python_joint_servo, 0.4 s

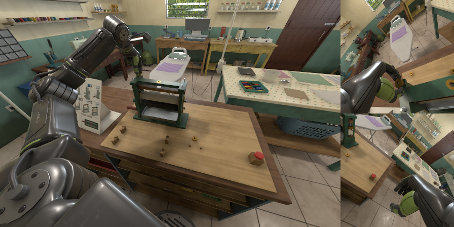R joints 138 81 -91 118 104 -93 26, 351 -328 343, 0 0 -100, 97 26 0, 34, tips 15 22 125, 21 72 125, 4 71 125, -12 72 121, -27 74 109. L joints 97 68 -67 84 64 -92 39, 522 490 282, -1 0 -100, -87 -49 1, 25, tips 17 -28 123, 23 -67 124, 6 -69 125, -10 -40 57, -22 -41 52. Torso joints 430. Base. Head 30 42. Camera 94 42 526, 64 37 -67, 50 -86 0
right.servo_j([2.417, 1.419, -1.596, 2.063, 1.815, -1.628, 0.454])
right.gripper.move(0.034)
right.move_thumb(0.015, 0.022, 0.125)
right.move_index(0.021, 0.072, 0.125)
right.move_middle(0.004, 0.071, 0.125)
right.move_ring(-0.012, 0.072, 0.121)
right.move_little(-0.027, 0.074, 0.109)
left.servo_j([1.696, 1.186, -1.168, 1.470, 1.121, -1.610, 0.675])
left.gripper.move(0.025)
left.move_thumb(0.017, -0.028, 0.123)
left.move_index(0.023, -0.067, 0.124)
left.move_middle(0.006, -0.069, 0.125)
left.move_ring(-0.010, -0.040, 0.057)
left.move_little(-0.022, -0.041, 0.052)
torso.move(0.430)
base.move(0.000, 0.000, 0.000)
head.move(0.528, 0.733)

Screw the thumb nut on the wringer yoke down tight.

right.servo_j([2.418, 1.420, -1.595, 2.066, 1.816, -1.629, 0.455])
left.servo_j([1.753, 0.993, -1.276, 1.363, 0.869, -1.981, 1.349])
left.gripper.move(0.023)
left.move_thumb(0.015, -0.028, 0.124)
left.move_index(0.024, -0.070, 0.125)
left.move_middle(0.006, -0.065, 0.125)
left.move_ring(-0.010, -0.040, 0.066)
left.move_little(-0.021, -0.039, 0.060)
base.move(0.000, 0.000, 0.001)
head.move(0.531, 0.733)
